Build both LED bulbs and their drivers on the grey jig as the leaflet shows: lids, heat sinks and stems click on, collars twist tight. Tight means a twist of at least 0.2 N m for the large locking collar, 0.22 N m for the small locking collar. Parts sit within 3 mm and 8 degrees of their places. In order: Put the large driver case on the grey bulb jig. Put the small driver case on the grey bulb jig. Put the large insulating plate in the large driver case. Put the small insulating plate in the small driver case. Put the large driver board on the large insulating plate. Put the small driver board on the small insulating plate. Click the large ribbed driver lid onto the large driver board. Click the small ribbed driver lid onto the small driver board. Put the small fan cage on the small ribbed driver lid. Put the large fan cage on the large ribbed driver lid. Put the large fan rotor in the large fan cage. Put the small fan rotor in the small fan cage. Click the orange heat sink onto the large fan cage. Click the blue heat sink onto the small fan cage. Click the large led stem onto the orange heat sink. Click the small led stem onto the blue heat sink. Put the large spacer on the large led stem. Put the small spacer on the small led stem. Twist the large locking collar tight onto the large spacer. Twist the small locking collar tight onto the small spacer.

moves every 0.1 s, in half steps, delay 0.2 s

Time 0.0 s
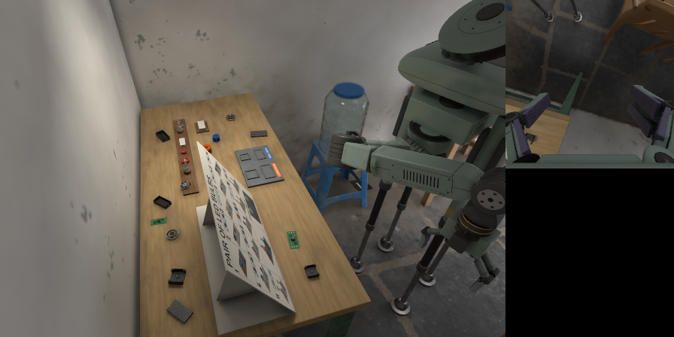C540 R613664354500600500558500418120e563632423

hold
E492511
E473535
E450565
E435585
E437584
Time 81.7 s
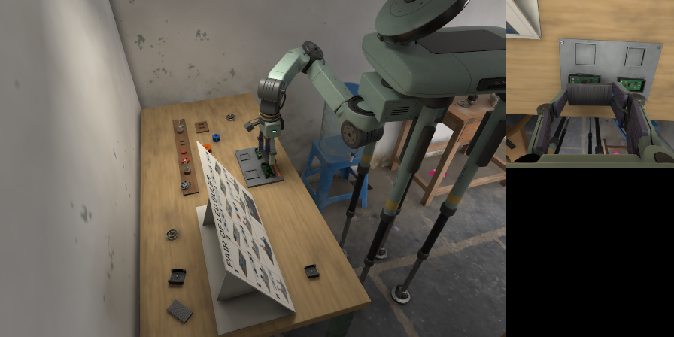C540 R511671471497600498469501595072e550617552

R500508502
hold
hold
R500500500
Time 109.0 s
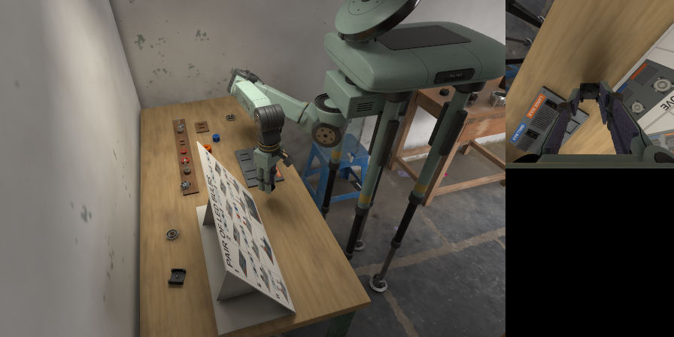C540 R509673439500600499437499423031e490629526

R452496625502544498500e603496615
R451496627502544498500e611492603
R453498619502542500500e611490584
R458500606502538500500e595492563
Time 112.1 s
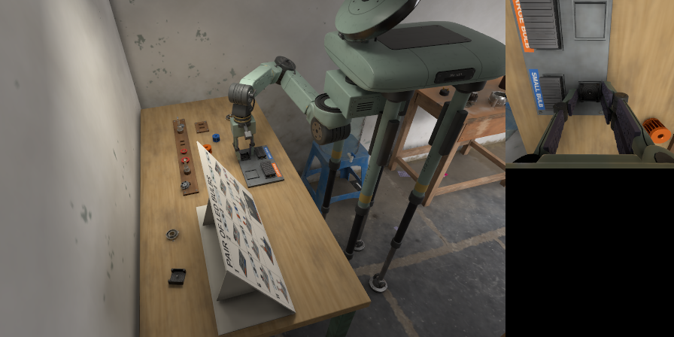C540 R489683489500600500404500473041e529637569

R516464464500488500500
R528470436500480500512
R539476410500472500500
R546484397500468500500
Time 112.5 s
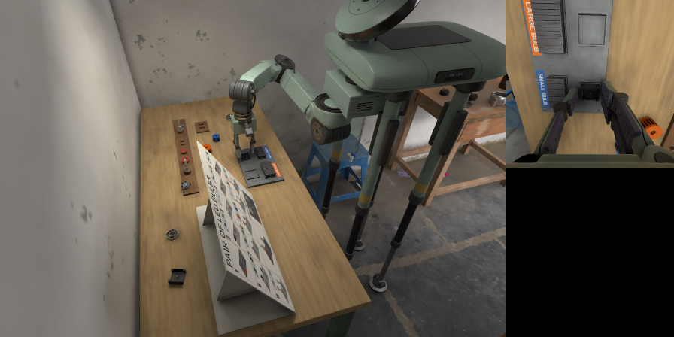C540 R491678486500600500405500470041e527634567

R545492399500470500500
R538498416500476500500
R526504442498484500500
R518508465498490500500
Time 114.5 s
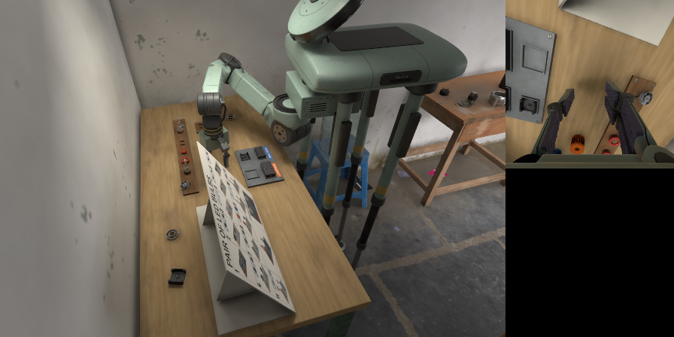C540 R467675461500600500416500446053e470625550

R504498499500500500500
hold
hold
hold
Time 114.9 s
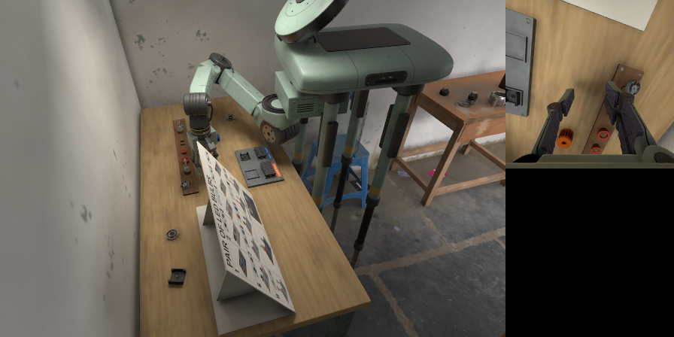C540 R457675461500600500415500447053e463625551

hold
hold
R483496495500496500500
R462492485500490500500
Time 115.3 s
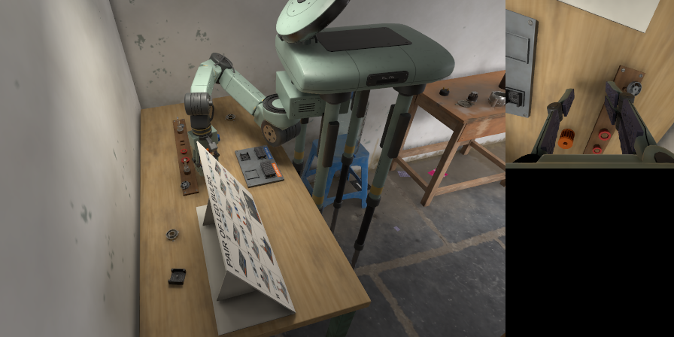C540 R458675461500600500415500447053e464625551

R435490467500482500500
R416490447500474500500
R411492424500470500500
R419494403500468502500
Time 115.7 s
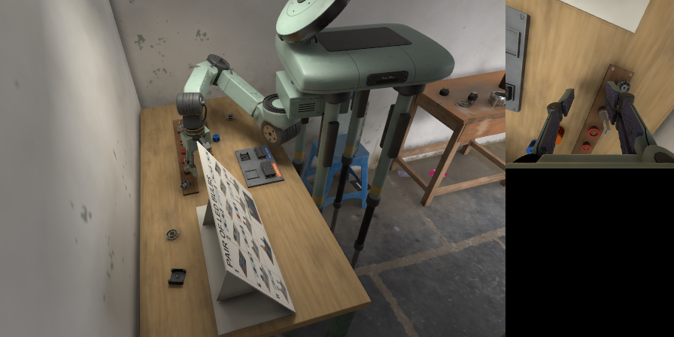C540 R450674458500600500419500441053e460625547

R440496388500468502500
R456498375500466502500
R477500370500466502500
R494500367498468502500
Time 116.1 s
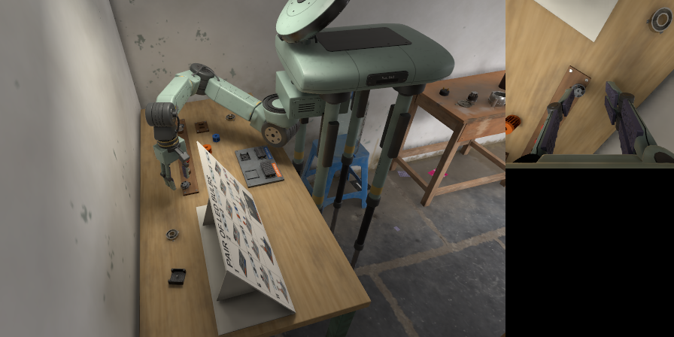C540 R434673440501600500434501425053e447626527

R509500366498468502500
R519500365497466504500
R526500369497466504500
R533500368498466502500
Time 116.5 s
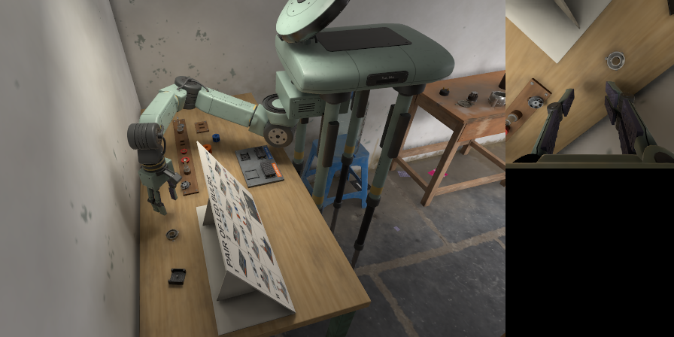C540 R432673413501600501453501412053e439627501

R540502369498468500500
R544504374498468502500
R544504386498470502500
R541506399498474502500
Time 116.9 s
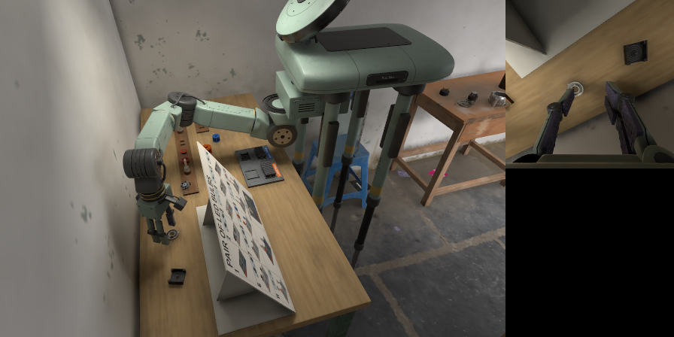C540 R437673389501600501473501404053e440628474

R531510424498480502500
R521512451498488502500
R510512477
R503510492
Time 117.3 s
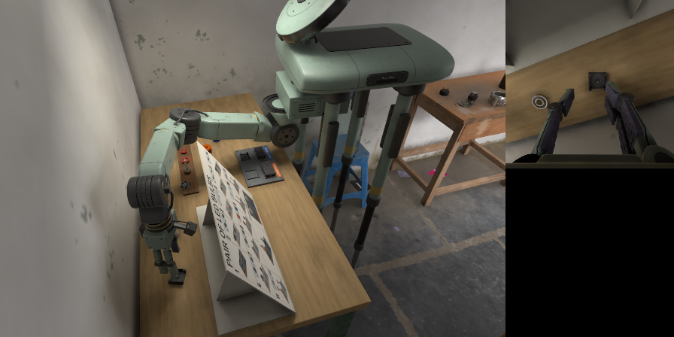C540 R446674366500600501494501400053e446630454

R500508500
R500506500
hold
hold
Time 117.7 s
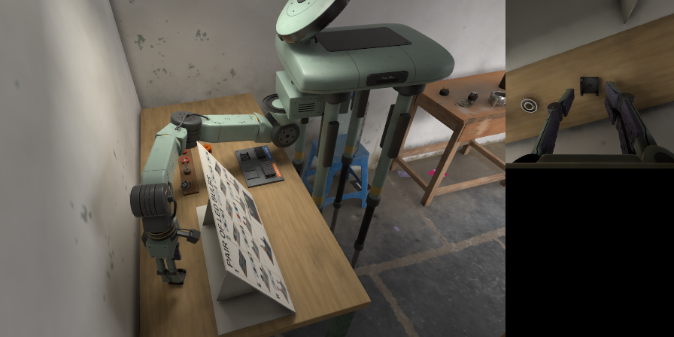C540 R447676363500600500496500400053e447631452

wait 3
R502500500
hold
R502500500
hold
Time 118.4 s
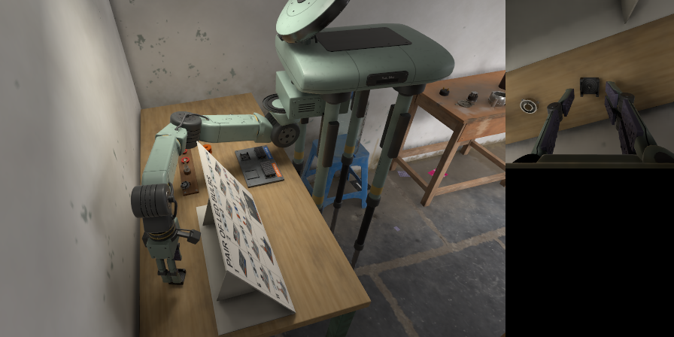C540 R447677363500600500496500400053e447631452

hold
R498514500
R496528501
R498536502
R500532500
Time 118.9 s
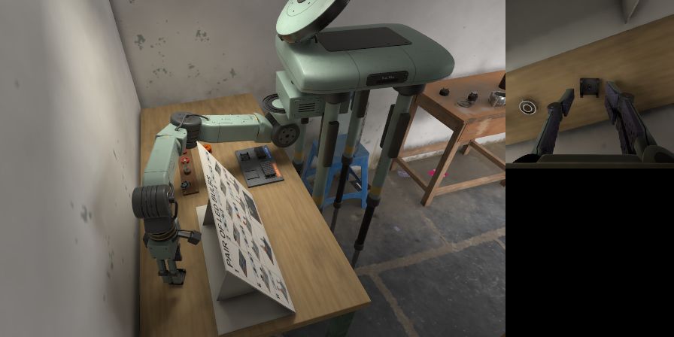C540 R447677363500600500496500400053e446631452

R500524500
R498516500
hold
R500504500
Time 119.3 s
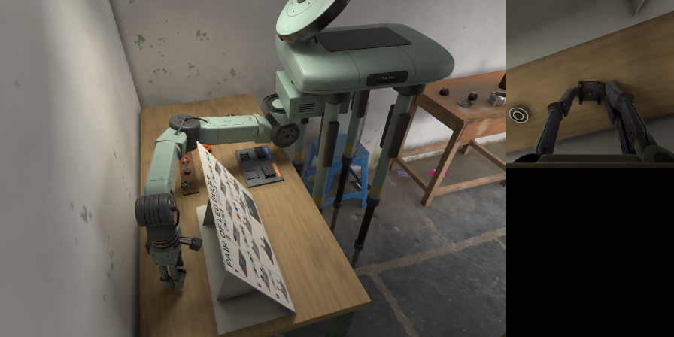C540 R447684363500600500496500400053e445634452

R502502500500500500481
hold
R500500500
hold
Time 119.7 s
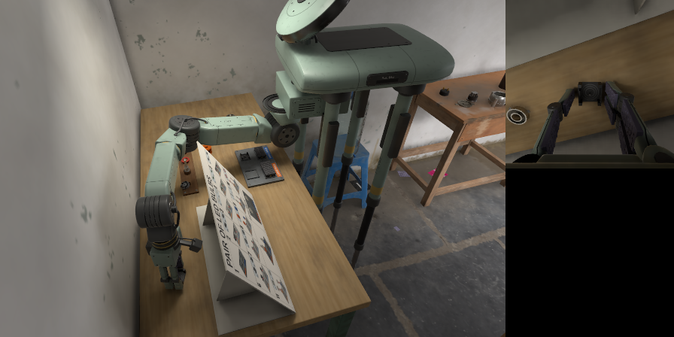C540 R447685363500600500495500400050e445635453

hold
hold
R500500500500500500494
hold
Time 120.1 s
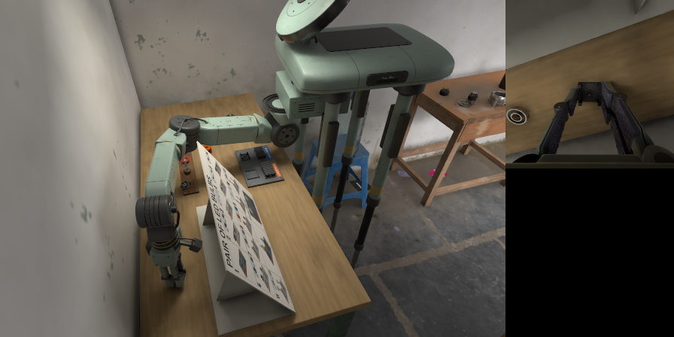C540 R447685363500600500495500400038e445635453

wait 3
R497486508500502500500
R491474519500506500500
R476470547500514500500
R461478575500522498500
R451482599500530498500
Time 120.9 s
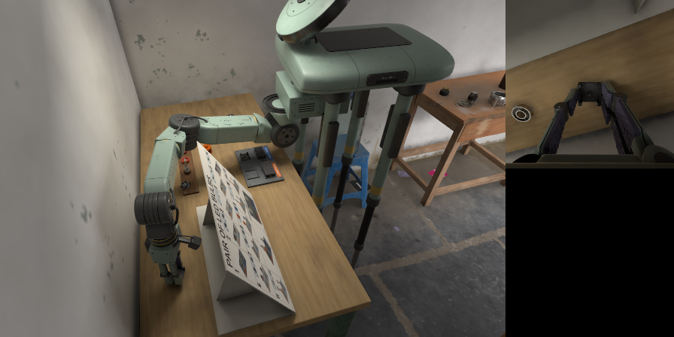C540 R446683364500600500494500400038e445634454

R448484615500534498500
R453486622502534500500
R459486625502534500500
R467488624502532498500
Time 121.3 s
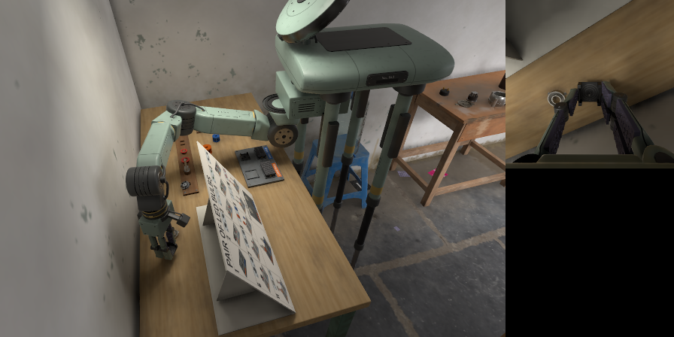C540 R437679383500600499475499403038e439631473

R474488628502534498500
R486490630502534498500
R497490627500534500500
R513492628500532498500
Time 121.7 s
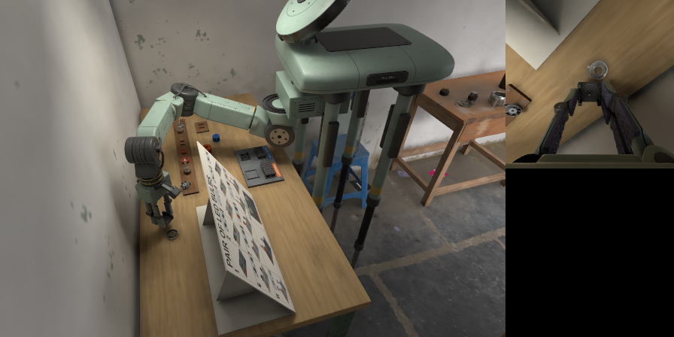C540 R430676409500600499452499412038e438628499

R527492626502534498500
R547492618502534498500
R563494610502534498500
R578496600502532498500
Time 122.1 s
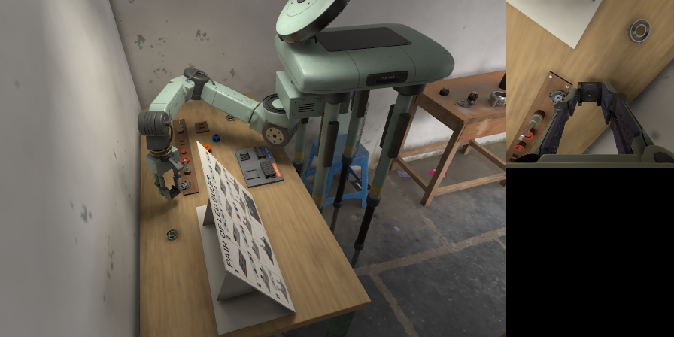C540 R432674436499600499432499426038e445627525

R590496590500532498500
R589498572500530498500
R582502556503526496500
R561504537503518496500
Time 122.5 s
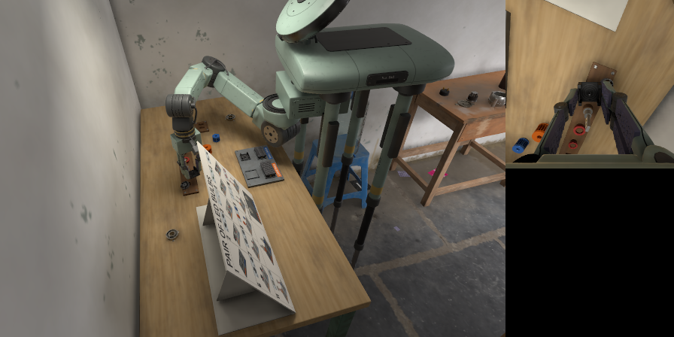C540 R447673457499600499417499444038e459625546

R541506521500510498500e529494523
R519504509
hold
hold
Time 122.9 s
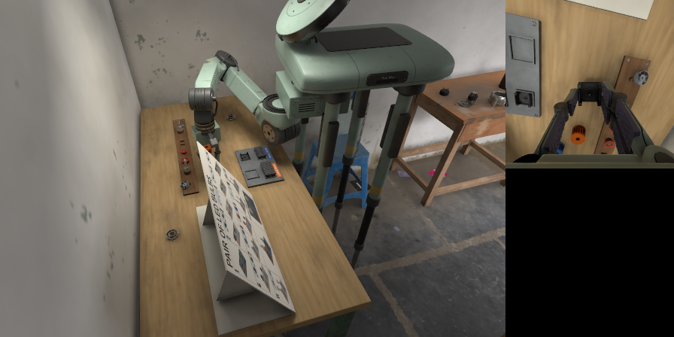C540 R461674466499600500410499456038e469624555

hold
B499501500
B493505496
B482512489
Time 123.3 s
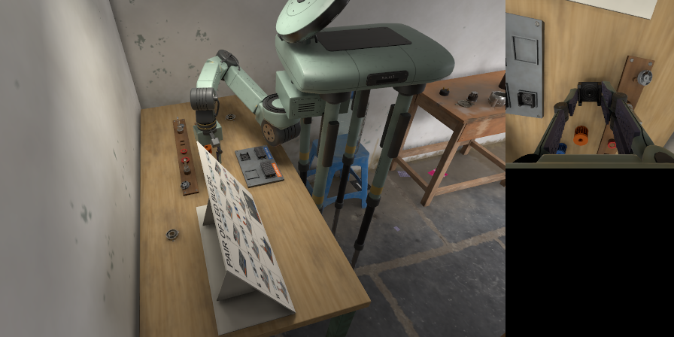C540 R461674466500600500410500457038e469624556

R504498499 B470521480
B461529474
B454535470
B452536469
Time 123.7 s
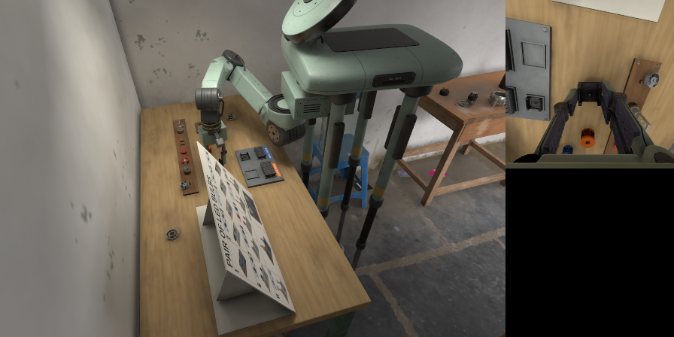C540 R465674466500600500409500458038e478624556

B451536468
B456533470
B464527476
B475519483
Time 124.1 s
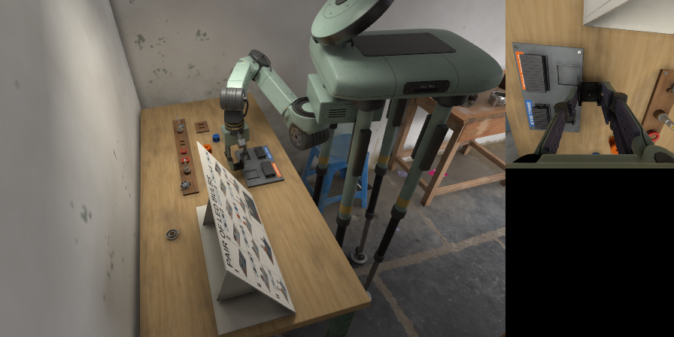C540 R486674465500600500405500467038e505624553

B488509492
hold
R496502502
hold
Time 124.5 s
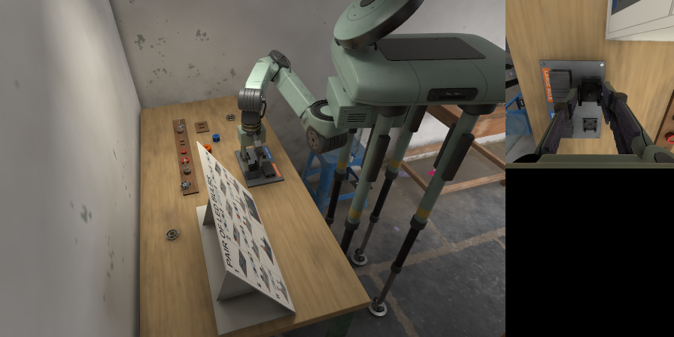C540 R497674463499600500404499472038e520624550

hold
hold
hold
R500516500
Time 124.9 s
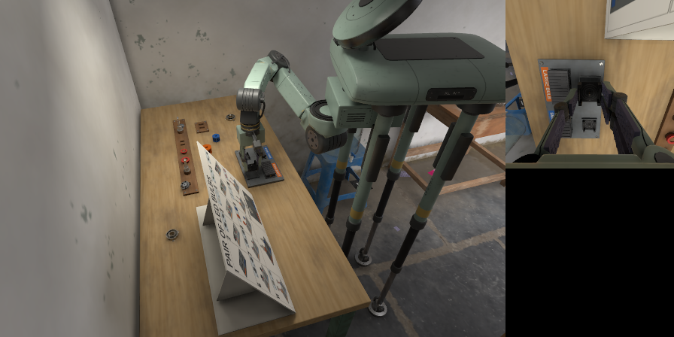C540 R497674463500600500404500472038e520624550

R500532502500502500500
R500538502
R500530500
R500520500
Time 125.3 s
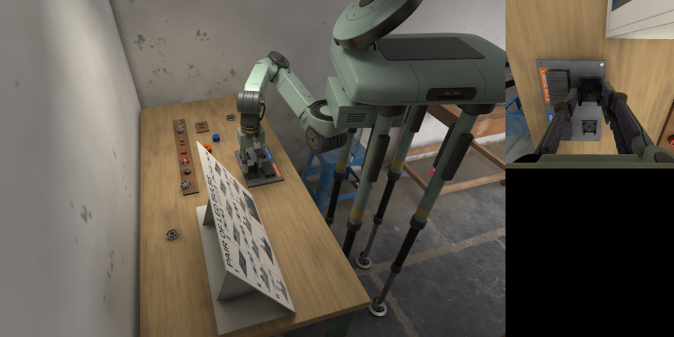C540 R497677463500600500404500473038e520625550

R500514500
R500508500
R500506500500500500510
R500502500500500500509
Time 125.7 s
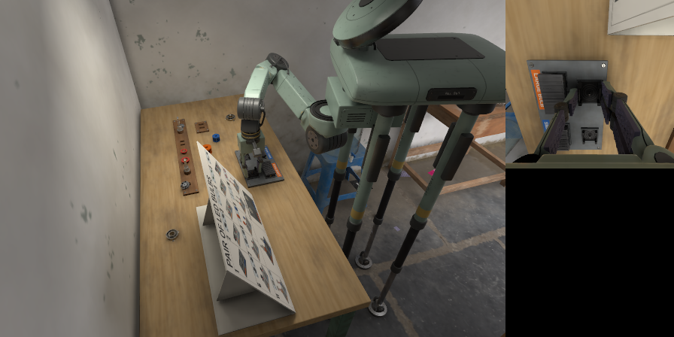C540 R497682463500600500404500473038e519627551

hold
hold
hold
hold
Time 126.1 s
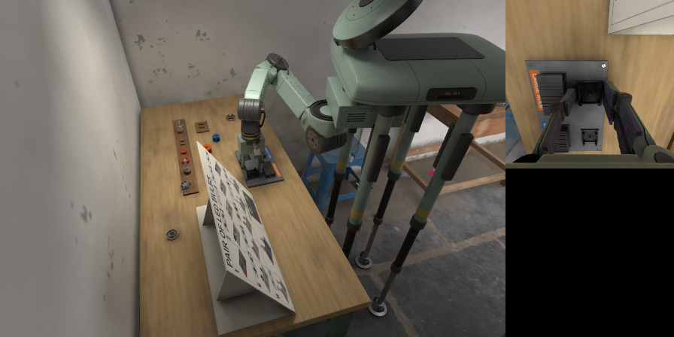C540 R497683463500600500404500473047e519627551

hold
hold
R498500500
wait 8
R496484502500504498500
R488470502502508498500
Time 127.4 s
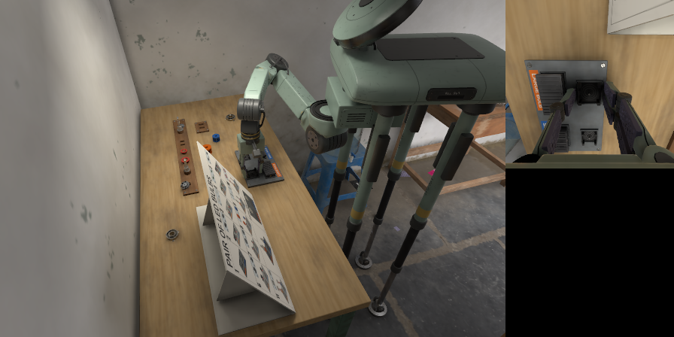C540 R496683463500600500404500473047e519627551

R460468506504522496500
R430474508508538492497
R400480510510552490500e452490462
R384482504514560490500e436492450
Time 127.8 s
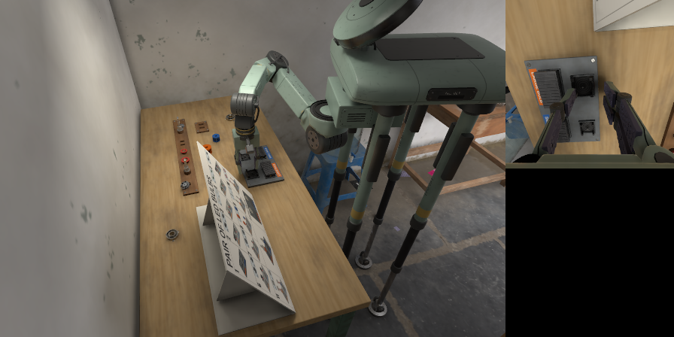C540 R491677464502600502401502484047e519624549

R376486496516564492500
R376488486518566494500
R376490472520566494500
R382492460522564496500
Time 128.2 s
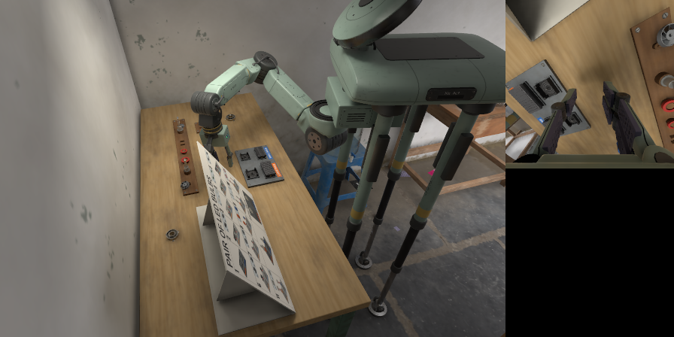C540 R471674465511599507403509521044e508620539

R390494446522562498500
R402496436522558500500
R424502438520548500500
R448508448516536500500
